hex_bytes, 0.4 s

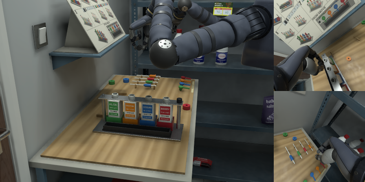R 169 308 1668, -17 98 -4, -28 -1 96, 0, tips 15 37 125, 16 56 126, 6 44 74, -10 40 66, -21 39 60. L 8 259 1216, -1 100 -3, 98 0 -21, 7, tips 15 -32 124, 15 -61 125, 7 -45 63, -10 -42 56, -22 -42 51. Base. Camera 610, 0 35 94, 100 1 0

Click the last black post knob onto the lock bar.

8037FA7FF800800800FFF8008008008008008008008008008008008008008008008117E58557F96BC838FFF800800800800800800800800800800800800800800800800800800
